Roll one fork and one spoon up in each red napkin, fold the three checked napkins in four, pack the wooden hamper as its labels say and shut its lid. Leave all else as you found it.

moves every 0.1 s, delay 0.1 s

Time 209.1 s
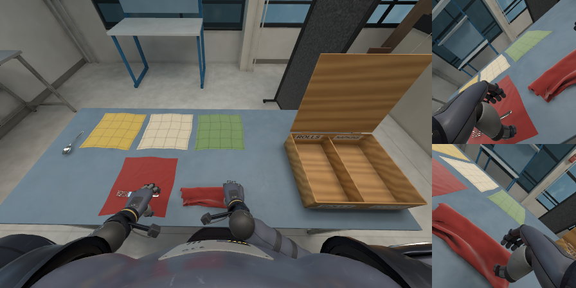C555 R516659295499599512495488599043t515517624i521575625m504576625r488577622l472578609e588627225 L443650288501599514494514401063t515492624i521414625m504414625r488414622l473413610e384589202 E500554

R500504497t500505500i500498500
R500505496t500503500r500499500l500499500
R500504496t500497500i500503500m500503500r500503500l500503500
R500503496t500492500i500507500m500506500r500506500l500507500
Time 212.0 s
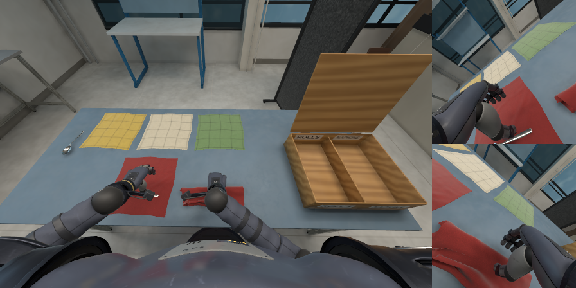C555 R501663307500600500501500600041t515519624i521576625m504575625r487573622l472575609e566632238 L432650310500599510498510401063t515492624i521414625m504414625r488414622l473413610e378591222 E500554

R491518505i500498500m500497500 L496499508
R493516504t500502500i500499500m500499500 L498500503
R496510502t500507499i500496499m500498499 L500500500
Rt500502500i500499500m500499500r500495500l500495500
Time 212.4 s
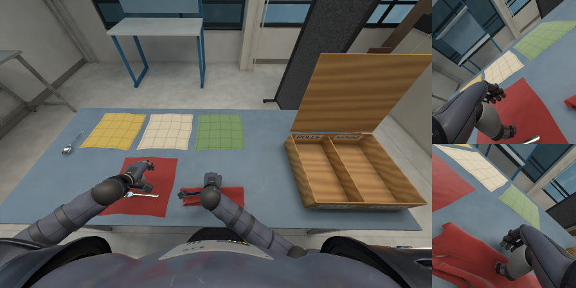C555 R496670310500600500501500600034t515522624i521572625m504572625r487572622l472574609e562632239 L430650314500600510498510401063t515492624i521414625m504414625r488414622l473413610e377591225 E500554

Rt501505500i500497500m500498500r500494500l500494500
Rt500497501i500501501m500500501r500501500l500501500
Ri500501500
Rt500496500
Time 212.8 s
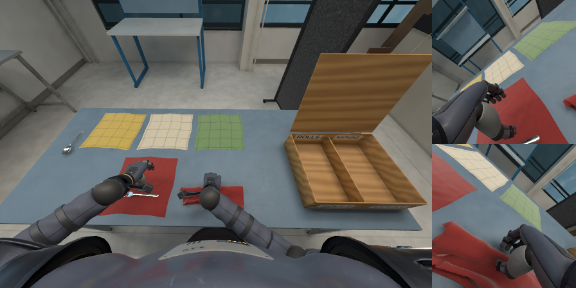C555 R496671310500600500501500600028t515526624i521569625m504570625r487567622l472569609e562632239 L431650314500599510498510401063t515492624i521414625m504414625r488414622l473413610e377591225 E500554

hold
hold
R501502498t500499500i500502500m500501499r500501499l500502500
R500504496t500496500i500504500m500504499r500504499l500504500
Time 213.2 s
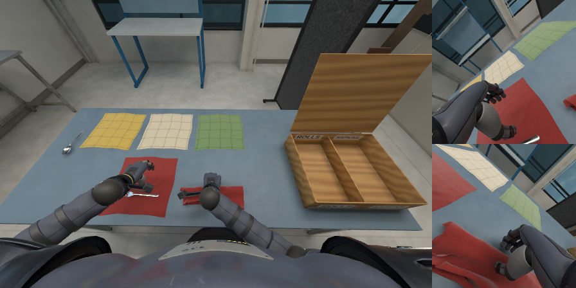C555 R496671310500600500501500600033t515522624i521570625m504571626r487571622l472573609e562632239 L431650314500599510498510401063t515492624i521414625m504414625r488414622l473413610e377591225 E500554

R500504496t500495500i500506500m500506500r500506500l500506500
R500504496i500504500m500504500r500504500l500504500
R500504496t500493500i500506500m500506500r500506500l500506500
R500503496t500496500i500503500m500503500r500503500l500503500
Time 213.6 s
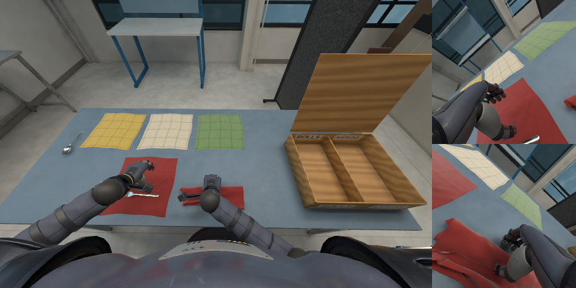C555 R496673308500600500501500600044t515518624i521576625m504576625r487577621l472579609e563632238 L431650314500599510498510401063t515492624i521414625m504414625r488414622l473413610e377591225 E500554

R500502496t500492500i500508500m500508500r500508500l501505500
R500502495t500497500i500503500m500503500r500503500l500503500
R500502495t500492500i500508500m500508500r500508500l501505500
R500501496t500497500i500503500m500503500r500503500l500504500
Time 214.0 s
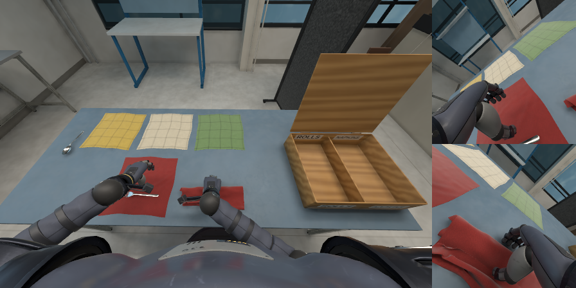C555 R496674306500600500501500600057t515511624i521583625m504583625r487583621l472585609e563632236 L431650314500599510498510401063t515492624i521414625m504414625r488414622l473413610e377591225 E500554

R500500496t500492500i500507500m500507500r500507500l500505499e502500500
R500500496t500497500i500503500m500503500r500503500l500501500e502500500
R500500496t500493500i500507500m500507500r500507500l500506498e501500499
R501501496
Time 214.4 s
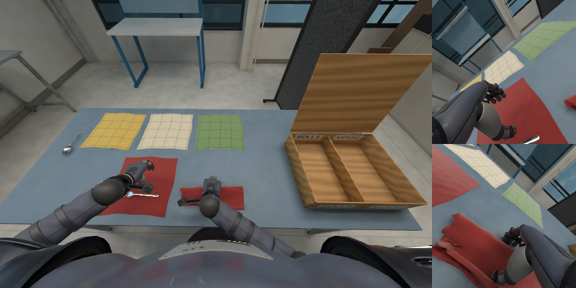C555 R496674305500600500501500600070t515504624i521589625m504589625r487590622l472590609e564632236 L431650314500599510498510401063t515492624i521414625m504414625r488414622l473413610e377591225 E500554

R501500497l500505498
R500500499
hold
hold
Rt501501500m500499500r500499500l500502499
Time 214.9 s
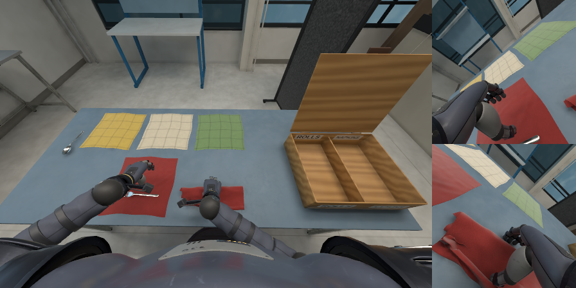C555 R496674304500600500501500600080t514500624i521594625m504594625r487595622l472596607e564632235 L431650314500599510498510401063t515492624i521414625m504414625r488414622l473413610e377591225 E500554

Rt501505500i500495500m500495500r500495500l500498501
Rt500505500i500491500l500494502
R500500501t500505500i500495500m500495500r500495500l500492503
Rt500508500i500493500m500492500r500492500l500491502
R500500501t500505500m500495500r500495500l500493501
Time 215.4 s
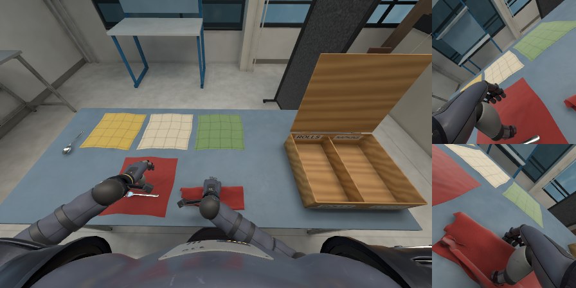C555 R496674304500600500501500600069t515505624i521587625m504589625r487590622l472591608e564632235 L431650314500599510498510401063t515492624i521414625m504414625r488414622l473413610e377591225 E500554

R500500501t500507500i500492500m500492500r500492500l500491500
R501500501t500501500i500499500m500499500r500494500l500496500
R501500501501501500500t500506500i500498500m500498500r500494500l500497500
R500500501t500511499i500495499m500497499r500496500l500498500
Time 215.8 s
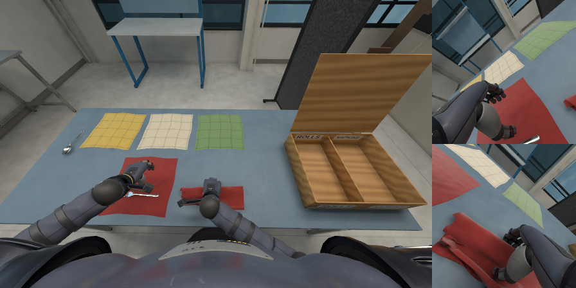C555 R496674304500600500501500600054t515511624i521580626m504581625r487580622l472580609e564632235 L431650314500599510498510401063t515492624i521414625m504414625r488414622l473413610e377591225 E500554

R500500501t501514498i500493499m500496499r500497500
Rt501512498i500493499m500495499r500496500l500496500
R500500501t500508499i500494500m500494500r500495500l500495500
R500500501t500506500i500494500m500494500r500495500l500494500
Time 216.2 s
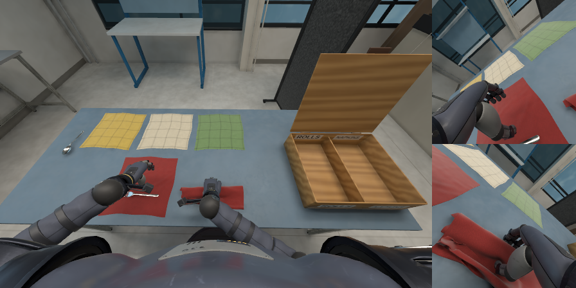C555 R496674305500600501502499600036t516525623i521574625m504578624r487576622l472578609e564632235 L431650314500599510498510401063t515492624i521414625m504414625r488414622l473413610e377591225 E500554

Rt500505500i500495500m500495500r500495500l500495500
R500500501t500505499i500495499m500495500r500495500l500495500
R500500501501500500500t500505499i500495499m500495500r500495500l500495500
Rt500504499r500496500
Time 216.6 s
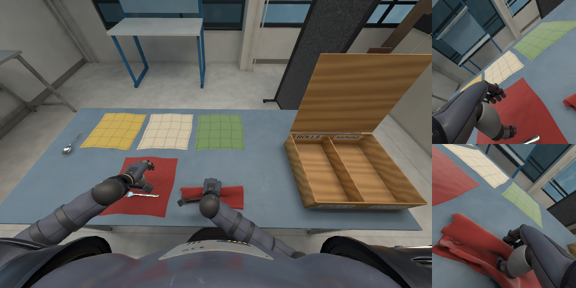C555 R496674305500600501502499600024t516531623i521568624m504571624r487570622l472571609e564632236 L431650314500599510498510401063t515492624i521414625m504414625r488414622l473413610e377591225 E500554

R500500500t500504500i500497500m500497500r500496500l500497500
Ri500497500m500497500l500497500
Rt500503500i500497500m500497500r500497500
Rt500504499i500497500m500497500r500496500l501497500
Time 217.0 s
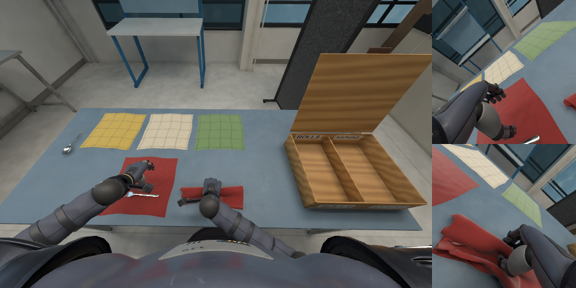C555 R496674305500600502502498600014t516536622i521563624m504566624r487564622l472566610e564632236 L431650314500599510498510401063t515492624i521414625m504414625r488414622l473413610e377591225 E500554

Rt500504499i500497500m500497500r500496500l501497500
R500498501t500504499i500497500m500497500r500496500l500497500
R500496501t500504499l500497500
R500493501t500505499i500496499m500498500r500497499
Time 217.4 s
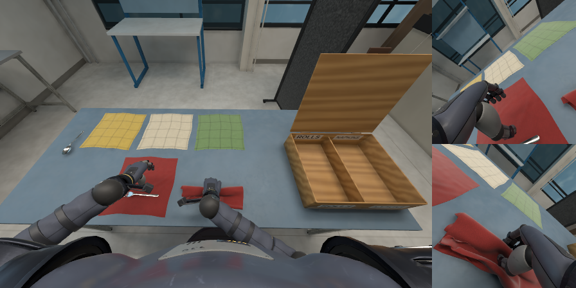C555 R496674305500600502502498600009t516537622i521560624m504562624r487561622l473562610e564632236 L431650314500599510498510401063t515492624i521414625m504414625r488414622l473413610e377591225 E500554

R500491502r500497499l500498500
R500490502t500506499m500498500
R500490502i499497500r500498500l500498500
R500490502t500504499i499496500m500498500r500498500
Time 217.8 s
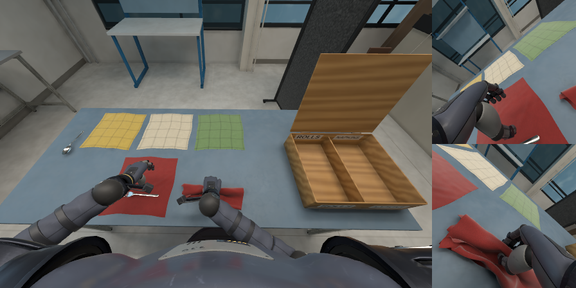C555 R496671306500600502502498600004t516540622i521558624m504560624r487558622l472560610e563632236 L431650314500599510498510401063t515492624i521414625m504414625r488414622l473413610e377591225 E500554

R500491502t500505499i500495499m500498500r500497500l500498500
R500493501m500498500r500497500l500498500
Rt500505499i500496499m500498500l500498500
Rt500505498i500495499m500498499r500498500l500498500
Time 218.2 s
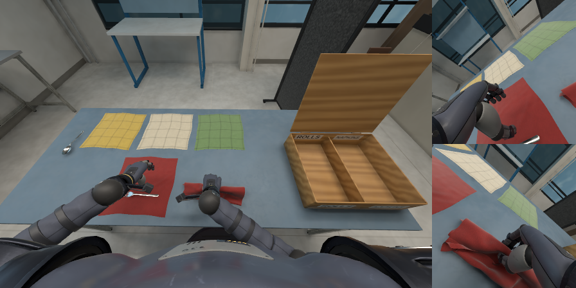C555 R496667307500600502502498600001t516541622i521556624m504558624r487555622l472557610e562632237 L431650314500599510498510401063t515492624i521414625m504414625r488414622l473413610e377591225 E500554

Rt500506498m500498499r500498500l500498500
Rm500497499
Ri499495498
Rr500499500
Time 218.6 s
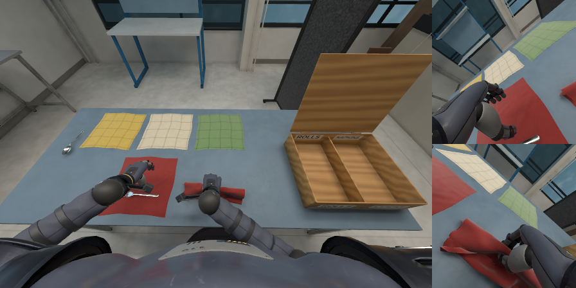C555 R496667307500600502502498600000t516542622i521556625m504556624r487553622l472555610e562632237 L431650314500599510498510401063t515492624i521414625m504414625r488414622l473413610e377591225 E500554

Rl500499500
hold
hold
hold
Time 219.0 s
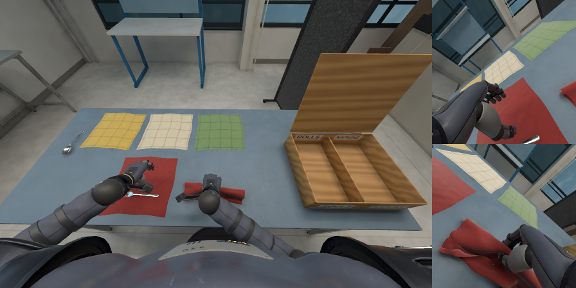C555 R496667307500600502502498600000t516542622i520556625m504555624r487552622l472554610e562632237 L431650314500599510498510401063t515492624i521414625m504414625r488414622l473413610e377591225 E500554

R500503500
R500508500
R501512500
R501513500
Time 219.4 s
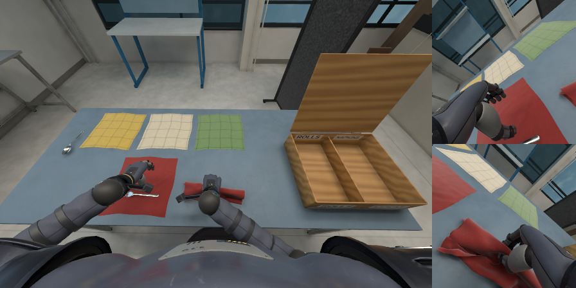C555 R496669307500600502502498600000t516542622i520556625m504555624r487552622l472554610e563632237 L431650314500599510498510401063t515492624i521414625m504414625r488414622l473413610e377591225 E500554

R500511500
R499509500e503500503
R499506500t500503499i500497499m500501500r500502500l500502500e503500503
Rt501496501i500502500m500504501r500506500l500506500
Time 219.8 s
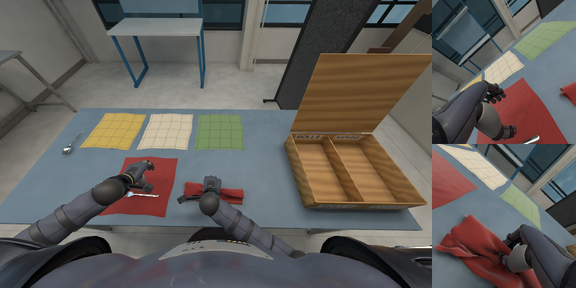C555 R496673307500600502502498600000t515542622i520556624m504555624r487552622l472554610e563632237 L431650315500599510498510401063t515492624i521414625m504414625r488414622l473413610e377591225 E500554

Rt500492502i501505501m500506501r501509500l500509500
Rt500493502l501506500
Rt500494501i500503500r500504500l500504500
Rt500495500i500504500m500503500r500504500l500505500
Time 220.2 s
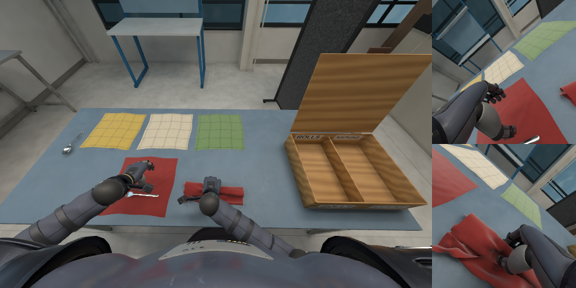C555 R496674307500600502502498600012t515534624i521560625m504561625r488561622l472562610e564632237 L431650314500599510498510401063t515492624i521414625m504414625r488414622l473413610e377591225 E500554

Rt500491500i500507500m500507500r500508500l500508500
Rt500494500l500507500
Rt500496500i500504500
hold
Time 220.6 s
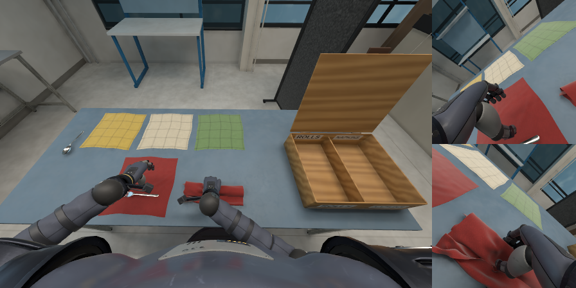C555 R496674307500600502502498600026t515526625i521567625m504567625r488568622l472570610e564632237 L431650314500599510498510401063t515492624i521414625m504414625r488414622l473413610e377591225 E500554

R499500500
Rt500497500i500503500m500504500r500503500l500504500
Rt500493500i500507500m500508500r500507500l500507500
hold
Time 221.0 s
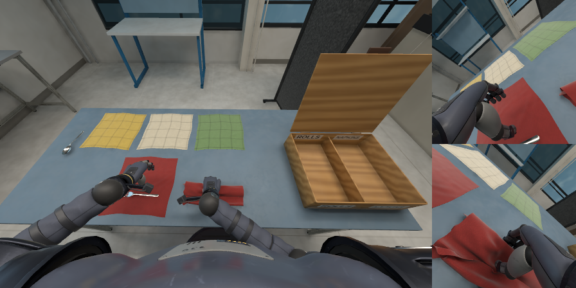C555 R496674307500600502502498600029t515525624i521569625m504568625r488570622l472571610e563632237 L431650314500599510498510401063t515492624i521414625m504414625r488414622l473413610e377591225 E500554

hold
Rm500501500
hold
R499500500
R495500501
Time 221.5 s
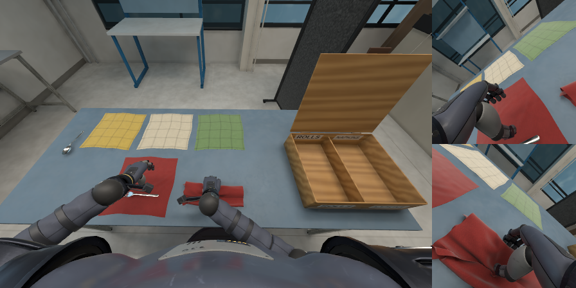C555 R496674307500600502502498600042t515518624i521575625m504576625r488576622l472578610e563632237 L431650314500599510498510401063t515492624i521414625m504414625r488414622l473413610e377591225 E500554

R492500502
R490500503
R490500503
R494500501
